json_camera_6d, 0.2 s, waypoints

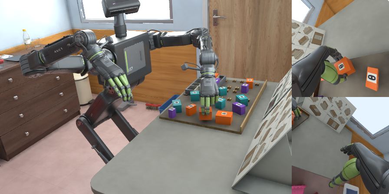R -104 -14 1050, 10 91 41, 79 18 -58, 96, tips 15 -12 123, 21 106 124, 4 106 125, -13 107 122, -28 104 102. L 259 53 1262, 10 91 41, 16 -42 89, 45, tips 15 -17 124, 23 -77 125, 6 -77 125, -10 -40 61, -21 -40 55. Camera 658, -10 -91 -41
{"right": {"position": [-0.104, -0.014, 1.050], "rotation": [0.600, -0.384, 0.701, 0.794, 0.180, -0.581], "gripper": 0.096, "thumb": [0.015, -0.012, 0.123], "index": [0.021, 0.106, 0.124], "middle": [0.004, 0.106, 0.125], "ring": [-0.013, 0.107, 0.122], "little": [-0.028, 0.104, 0.102]}, "left": {"position": [0.259, 0.053, 1.262], "rotation": [-0.982, 0.023, 0.185, 0.158, -0.421, 0.893], "gripper": 0.045, "thumb": [0.015, -0.017, 0.124], "index": [0.023, -0.077, 0.125], "middle": [0.006, -0.077, 0.125], "ring": [-0.010, -0.040, 0.061], "little": [-0.021, -0.040, 0.055]}}

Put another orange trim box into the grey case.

{"right": {"position": [-0.105, -0.015, 1.051], "rotation": [0.605, -0.383, 0.698, 0.790, 0.181, -0.585], "gripper": 0.096, "thumb": [0.015, -0.012, 0.123], "index": [0.021, 0.106, 0.124], "middle": [0.004, 0.106, 0.125], "ring": [-0.013, 0.107, 0.122], "little": [-0.028, 0.104, 0.102]}, "left": {"position": [0.258, 0.017, 1.258], "rotation": [-0.983, 0.023, 0.184, 0.158, -0.420, 0.894], "gripper": 0.030, "thumb": [0.016, -0.025, 0.123], "index": [0.023, -0.072, 0.125], "middle": [0.006, -0.074, 0.124], "ring": [-0.010, -0.040, 0.058], "little": [-0.021, -0.039, 0.054]}}
